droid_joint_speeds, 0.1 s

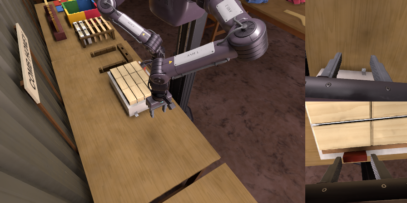R joints 64 -7 -119 97 -68 -29 21, 196 67 132, 0 0 -100, -11 -99 0, 58. L joints 87 67 -122 112 -58 -14 35, 367 312 197, 0 0 -100, 99 -11 0, 57. Torso joints 930. Base. Camera 683 703 908, -37 -51 -78, -82 58 1

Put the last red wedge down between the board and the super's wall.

[0.21, 0.26, 0.15, 0.50, -0.22, 0.03, 0.22, 0.37, 0.00, 0.00, 0.00, 0.00, 0.00, 0.00, 0.00, 0.48, 0.000, 0.000, 0.000, 0.00]
